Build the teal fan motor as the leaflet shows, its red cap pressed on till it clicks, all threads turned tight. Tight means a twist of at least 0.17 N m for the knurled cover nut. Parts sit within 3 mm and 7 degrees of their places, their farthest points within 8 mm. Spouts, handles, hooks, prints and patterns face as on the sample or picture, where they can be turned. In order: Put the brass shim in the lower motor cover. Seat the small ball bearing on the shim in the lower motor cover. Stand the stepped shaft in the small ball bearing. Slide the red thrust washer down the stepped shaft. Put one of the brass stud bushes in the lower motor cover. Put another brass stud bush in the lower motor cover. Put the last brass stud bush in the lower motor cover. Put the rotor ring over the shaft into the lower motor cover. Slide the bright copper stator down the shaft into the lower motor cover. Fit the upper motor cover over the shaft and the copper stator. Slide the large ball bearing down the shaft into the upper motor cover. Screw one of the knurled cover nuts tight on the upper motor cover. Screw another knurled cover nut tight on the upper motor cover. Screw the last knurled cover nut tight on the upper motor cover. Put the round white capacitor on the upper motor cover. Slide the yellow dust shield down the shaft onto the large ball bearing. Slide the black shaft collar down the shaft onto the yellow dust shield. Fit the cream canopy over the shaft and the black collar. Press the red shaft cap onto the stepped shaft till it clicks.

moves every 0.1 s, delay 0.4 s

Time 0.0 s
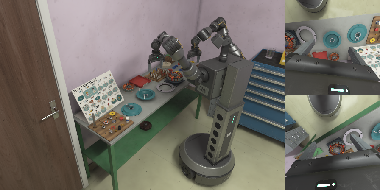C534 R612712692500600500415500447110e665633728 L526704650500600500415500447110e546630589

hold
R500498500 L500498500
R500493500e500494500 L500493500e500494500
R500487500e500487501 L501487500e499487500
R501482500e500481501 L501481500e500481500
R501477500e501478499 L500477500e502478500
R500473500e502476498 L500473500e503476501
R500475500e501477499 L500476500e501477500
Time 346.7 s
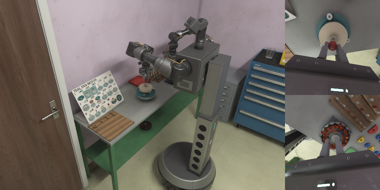C534 R571740740500600500481500598019e625648756 L506743670500600500590500544027e484649619

L500500500
L500505499
L499511499
L499515500
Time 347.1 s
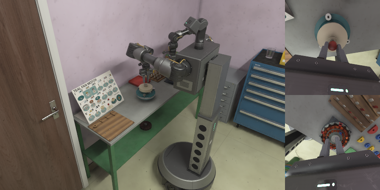C534 R571740740500600500481500598019e625648756 L507745671500600500590500544027e484651620

L500515500
L500514500
L500512500
L500510500
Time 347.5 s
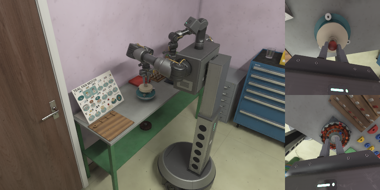C534 R571740740500600500481500598019e625648756 L506748670500600500590500544027e484654620

hold
hold
L499507500
L500504499
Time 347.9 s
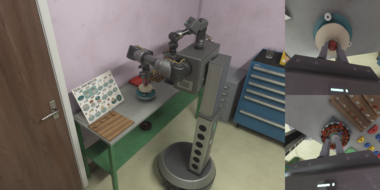C534 R571740740500600500481500598019e625648756 L507752670499600501590500544027e484656621

L500501499
L500498500
L500497500
hold
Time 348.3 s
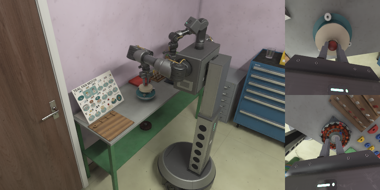C534 R571740740500600500481500598019e625648756 L507752670500600501590500544027e484656620

hold
L500499500500500500517
hold
L500500499
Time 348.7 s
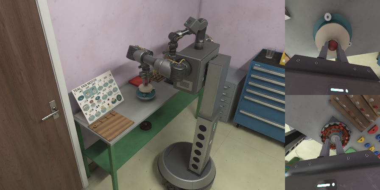C534 R571740740500600500481500598019e625648756 L506752670500600500590500544027e484656620

hold
hold
L500500500
hold
hold
